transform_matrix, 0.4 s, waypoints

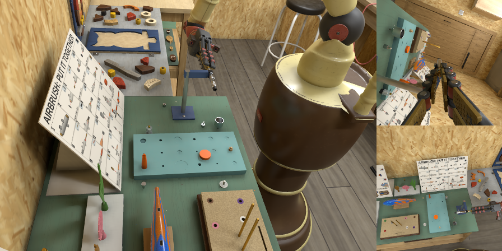R 438 -14 169, -6 100 0, -38 -2 92, 7. Base. Camera 634 854 713, -13 -72 -68, -99 9 10
matrix: -0.922 -0.383 -0.057 0.438 -0.052 -0.023 0.998 -0.014 -0.383 0.924 0.001 0.169; gripper: 0.007
base: 0.000 0.000 0.000

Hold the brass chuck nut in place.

matrix: -0.925 -0.375 -0.058 0.438 -0.053 -0.022 0.998 -0.013 -0.376 0.927 0.000 0.168; gripper: 0.005
